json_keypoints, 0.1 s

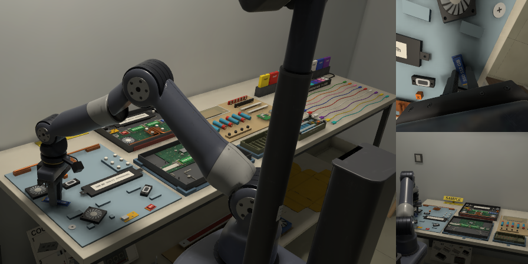R 589 220 20, 0 0 -100, -56 83 0, 21. Base. Camera -409 768 809, 59 -67 -44, -71 -70 10
{"arm": {"points": [589.5, 219.6, 139.8, 600.7, 202.9, 19.8, 577.9, 236.5, 19.8]}, "base": [0.0, 0.0, 0.000]}

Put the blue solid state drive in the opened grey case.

{"arm": {"points": [589.8, 219.7, 160.6, 598.2, 207.2, 40.6, 581.0, 232.6, 40.7]}}
